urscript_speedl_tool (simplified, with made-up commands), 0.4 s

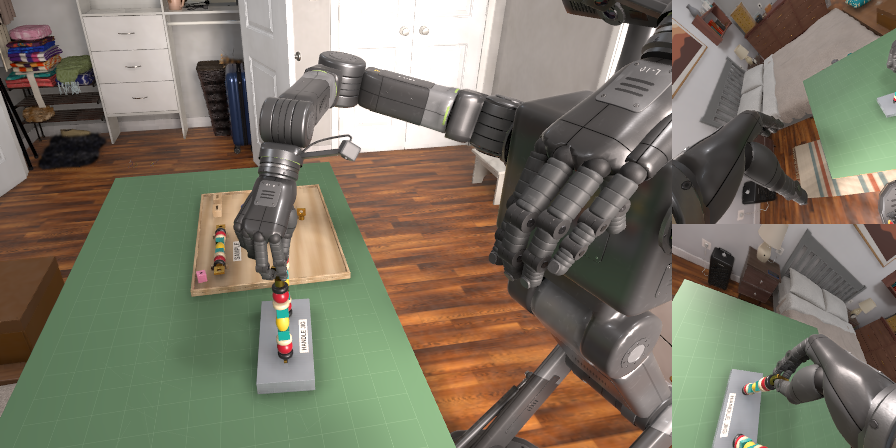R -88 431 597, 0 100 1, -28 1 -96, 0, tips 15 37 124, 24 52 125, 6 53 125, -10 43 56, -22 42 51. L 180 204 326, 0 100 0, 90 0 43, 96, tips 15 12 123, 21 -106 124, 4 -106 125, -13 -107 122, -28 -104 102. Base. Camera 643, 0 51 86, 100 0 0

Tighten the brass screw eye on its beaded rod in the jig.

right: speedl(in_tool([0.001, 0.000, 0.000, 0.01, 0.00, 1.71]), a=5)
right: rq_move(255)
right: set_thumb([0.000, 0.000, 0.000])
right: set_index([0.000, 0.000, 0.000])
right: set_middle([0.000, 0.000, 0.000])
right: set_ring([0.000, 0.000, 0.000])
right: set_little([0.000, 0.000, 0.000])
left: speedl(in_tool([-0.001, 0.000, 0.000, 0.00, 0.00, 0.00]), a=5)
left: rq_move(0)
left: set_thumb([0.000, 0.000, 0.000])
left: set_index([0.000, 0.000, 0.000])
left: set_middle([0.000, 0.000, 0.000])
left: set_ring([0.000, 0.000, 0.000])
left: set_little([0.000, 0.000, 0.000])
set_base([0.000, 0.000, 0.000])
